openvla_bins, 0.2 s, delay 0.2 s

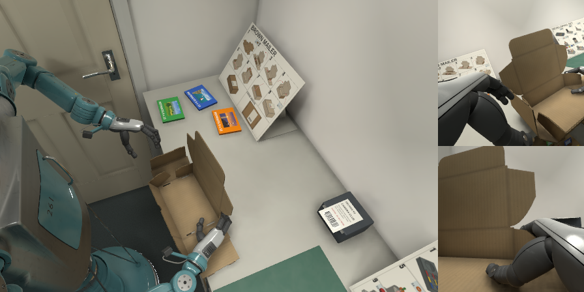R -24 245 955, -2 -38 92, 85 -49 -19, 53, tips 32 20 123, 21 90 125, 4 85 126. L -247 11 974, 38 81 45, -91 41 3, 67, tips 15 -6 125, 21 -88 126, 4 -88 125. Base. Camera 1781, 2 -61 -79

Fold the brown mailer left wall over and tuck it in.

128 128 128 128 128 128 169 128 128 128 128 128 128 128 128 128 134 156 128 143 116 103 179 128 128 128 128 128 128 128 128 128 128 128 128
